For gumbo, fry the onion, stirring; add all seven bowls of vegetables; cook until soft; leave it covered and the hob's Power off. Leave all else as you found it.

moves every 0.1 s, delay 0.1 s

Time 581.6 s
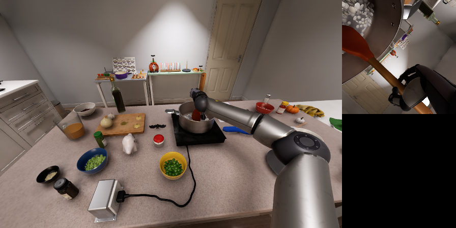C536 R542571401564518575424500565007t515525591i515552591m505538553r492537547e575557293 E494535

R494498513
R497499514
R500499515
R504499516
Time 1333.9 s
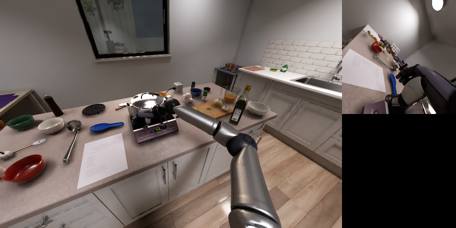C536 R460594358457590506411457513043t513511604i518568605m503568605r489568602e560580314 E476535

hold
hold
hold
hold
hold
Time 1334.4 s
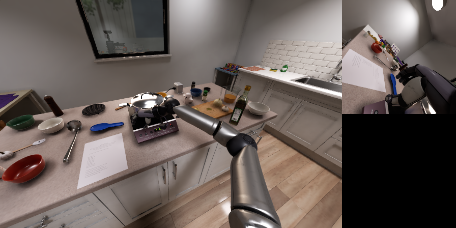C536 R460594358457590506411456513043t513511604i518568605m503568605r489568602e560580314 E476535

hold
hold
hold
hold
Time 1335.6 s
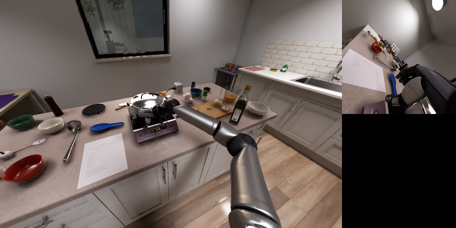C536 R460594358457590506411457513043t513511604i518568605m503568605r489568602e560580314 E476535

hold
hold
hold
hold
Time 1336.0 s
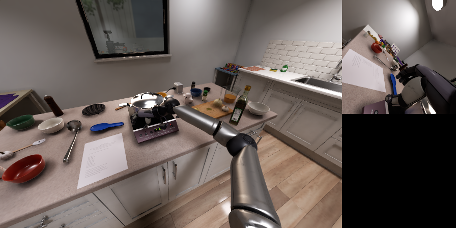C536 R460594358457590506411457513043t513511604i518568605m503568605r489568602e560580314 E476535

hold
hold
hold
hold
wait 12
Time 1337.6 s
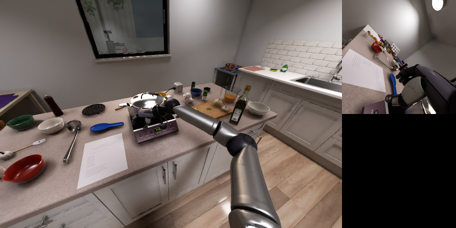C536 R460594358457590506411456513043t513511604i518568605m503568605r489568602e560580314 E476535

hold
hold
hold
hold
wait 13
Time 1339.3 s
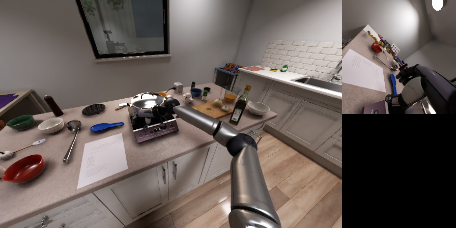C536 R460594358457590506411456513043t513511604i518568605m503568605r489568602e560580314 E476535

hold
hold
hold
hold
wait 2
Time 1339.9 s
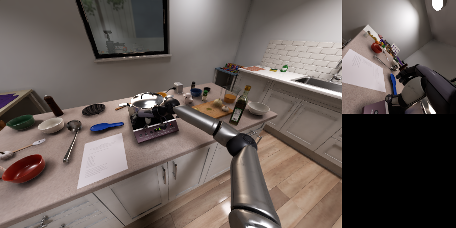C536 R460594358457590506411457513043t513511604i518568605m503568605r489568602e560580314 E476535

hold
hold
hold
hold
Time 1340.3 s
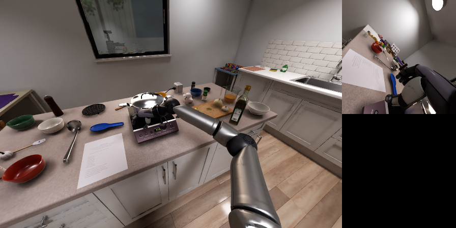C536 R460594358457590506411457513043t513511604i518568605m503568605r489568602e560580314 E476535

hold
hold
hold
hold
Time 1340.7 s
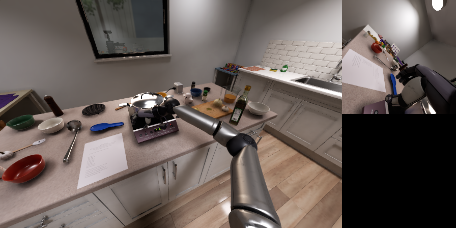C536 R460594358457590506411457513043t513511604i518568605m503568605r489568602e560580314 E476535

hold
hold
hold
hold
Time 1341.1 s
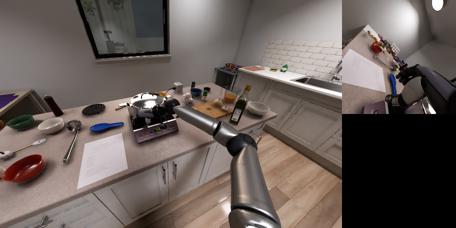C536 R460594358457590506411457513043t513511604i518568605m503568605r489568602e560580314 E476535

hold
hold
hold
hold
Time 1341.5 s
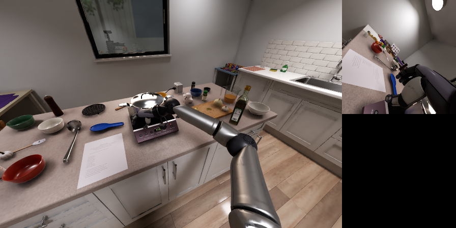C536 R460594358457590506411457513043t513511604i518568605m503568605r489568602e560580314 E476535

hold
hold
hold
hold
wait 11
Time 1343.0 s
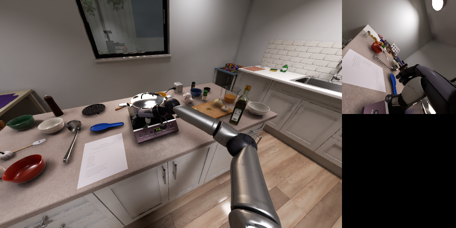C536 R460594358457590506411456513043t513511604i518568605m503568605r489568602e560580314 E476535

hold
hold
hold
hold
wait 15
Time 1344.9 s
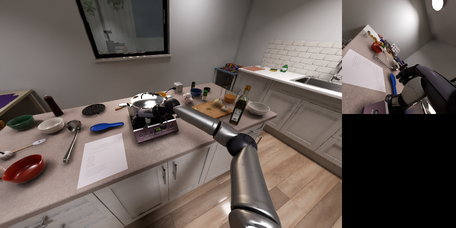C536 R460594358457590506411457513043t513511604i518568605m503568605r489568602e560580314 E476535

hold
hold
hold
hold
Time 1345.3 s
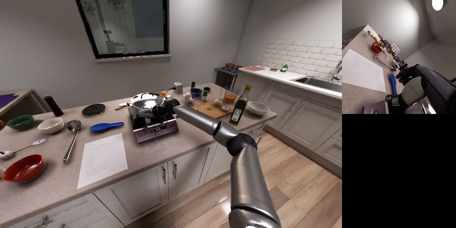C536 R460594358457590506411457513043t513511604i518568605m503568605r489568602e560580314 E476535

hold
hold
hold
hold
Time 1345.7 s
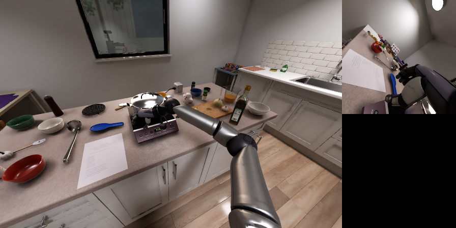C536 R460594358457590506411457513043t513511604i518568605m503568605r489568602e560580314 E476535

hold
hold
hold
hold
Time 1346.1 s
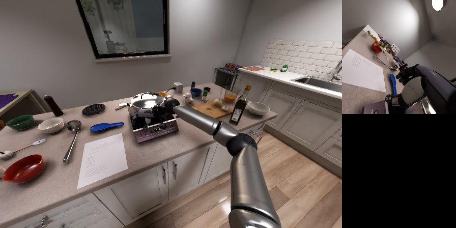C536 R460594358457590506411457513043t513511604i518568605m503568605r489568602e560580314 E476535

hold
hold
hold
hold
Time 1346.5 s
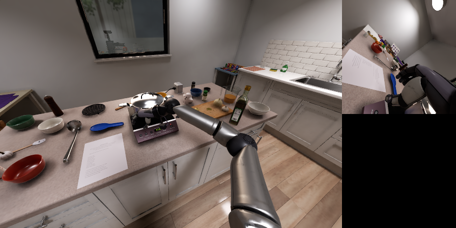C536 R460594358457590506411456513043t513511604i518568605m503568605r489568602e560580314 E476535

hold
hold
hold
hold
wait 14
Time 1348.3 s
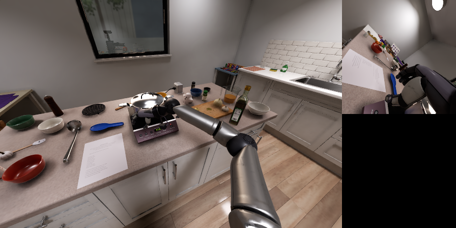C536 R460594358457590506411457513043t513511604i518568605m503568605r489568602e560580314 E476535

hold
hold
hold
hold
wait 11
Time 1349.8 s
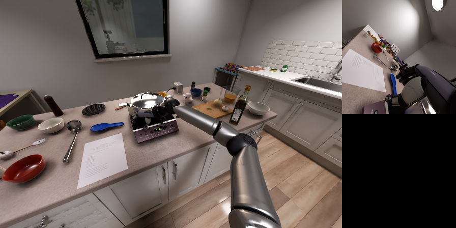C536 R460594358457590506411456513043t513511604i518568605m503568605r489568602e560580314 E476535

hold
hold
hold
hold
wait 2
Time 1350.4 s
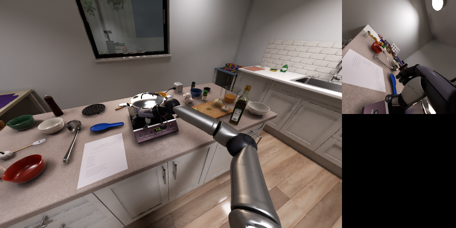C536 R460594358457590506411457513043t513511604i518568605m503568605r489568602e560580314 E476535

hold
hold
hold
hold
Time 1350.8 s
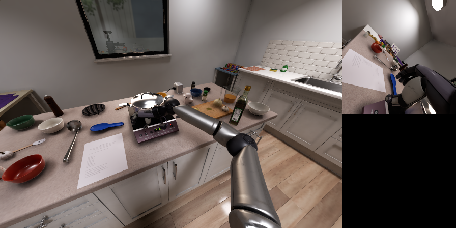C536 R460594358457590506411457513043t513511604i518568605m503568605r489568602e560580314 E476535

hold
hold
hold
hold
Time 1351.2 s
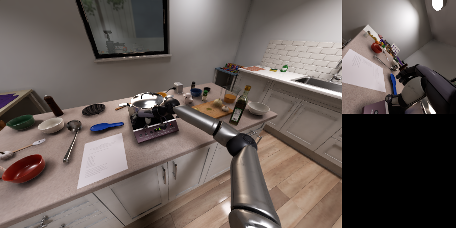C536 R460594358457590506411457513043t513511604i518568605m503568605r489568602e560580314 E476535

hold
hold
hold
hold
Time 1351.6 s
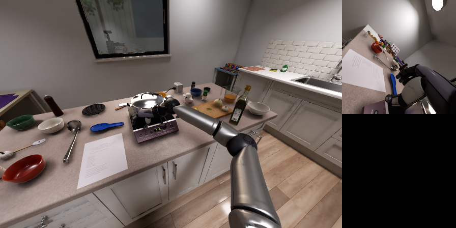C536 R460594358457590506411456513043t513511604i518568605m503568605r489568602e560580314 E476535

hold
hold
hold
hold
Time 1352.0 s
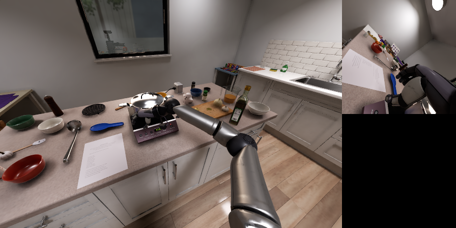C536 R460594358457590506411457513043t513511604i518568605m503568605r489568602e560580314 E476535

hold
hold
hold
hold
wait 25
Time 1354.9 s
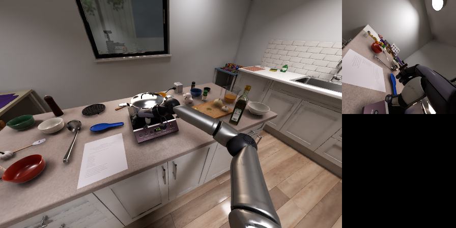C536 R460594358457590506411456513043t513511604i518568605m503568605r489568602e560580314 E476535

hold
hold
hold
hold
hold
